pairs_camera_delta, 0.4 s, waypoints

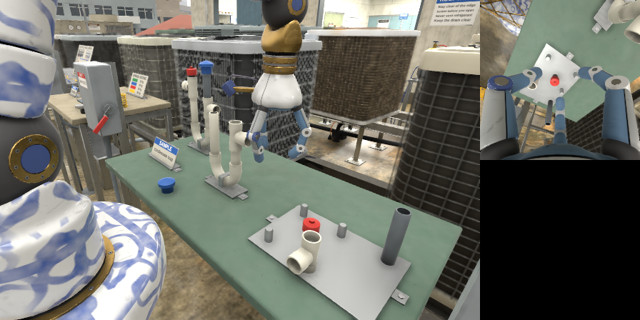R 65 -21 538, -3 90 44, 67 -31 67, 65, tips 0 -40 146, 35 21 146, -35 21 146. Base. Camera 413, 1 -90 -43

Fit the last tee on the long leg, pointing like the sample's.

position x=+60 y=+96 z=-66 rotation rx=-1.4 ry=+26.0 rz=+12.0 thumb thumb_x=+0 thumb_y=+0 thumb_z=+0 index index_x=+0 index_y=+0 index_z=+0 middle middle_x=+0 middle_y=+0 middle_z=+0 | base forward=+0 left=+0 turn_left=+0.0
